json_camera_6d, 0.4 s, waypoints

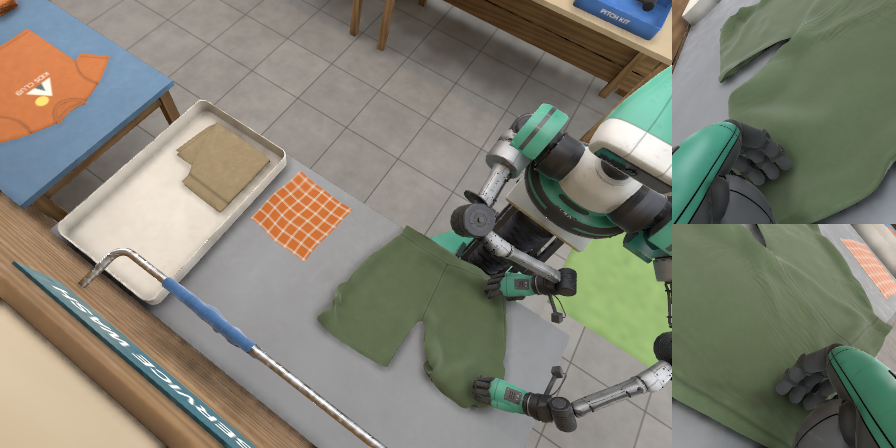R 539 240 1262, -6 41 91, -98 -17 2, 51, tips 15 14 124, 21 80 126, 4 80 125, -13 81 122, -28 82 110. L 459 491 1140, -6 40 91, 90 42 -12, 51, tips 15 -14 125, 21 -80 125, 4 -80 126, -13 -81 122, -28 -83 109. Base. Camera 1234, 6 -41 -91
{"right": {"position": [0.539, 0.240, 1.262], "rotation": [-0.165, 0.896, -0.412, -0.985, -0.174, 0.016], "gripper": 0.051, "thumb": [0.015, 0.014, 0.124], "index": [0.021, 0.080, 0.126], "middle": [0.004, 0.080, 0.125], "ring": [-0.013, 0.081, 0.122], "little": [-0.028, 0.082, 0.110]}, "left": {"position": [0.459, 0.491, 1.140], "rotation": [0.430, -0.816, 0.387, 0.901, 0.418, -0.119], "gripper": 0.051, "thumb": [0.015, -0.014, 0.125], "index": [0.021, -0.080, 0.125], "middle": [0.004, -0.080, 0.126], "ring": [-0.013, -0.081, 0.122], "little": [-0.028, -0.083, 0.109]}, "base": [0.000, 0.000, 0.000]}

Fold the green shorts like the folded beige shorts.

{"right": {"position": [0.539, 0.241, 1.265], "rotation": [-0.164, 0.896, -0.413, -0.985, -0.173, 0.017], "gripper": 0.051, "thumb": [0.015, 0.014, 0.124], "index": [0.021, 0.080, 0.126], "middle": [0.004, 0.080, 0.125], "ring": [-0.013, 0.080, 0.122], "little": [-0.028, 0.082, 0.110]}, "left": {"position": [0.458, 0.492, 1.143], "rotation": [0.430, -0.815, 0.388, 0.900, 0.418, -0.119], "gripper": 0.052, "thumb": [0.015, -0.013, 0.125], "index": [0.021, -0.080, 0.125], "middle": [0.004, -0.080, 0.125], "ring": [-0.013, -0.081, 0.122], "little": [-0.028, -0.083, 0.109]}, "base": [0.000, 0.000, 0.000]}
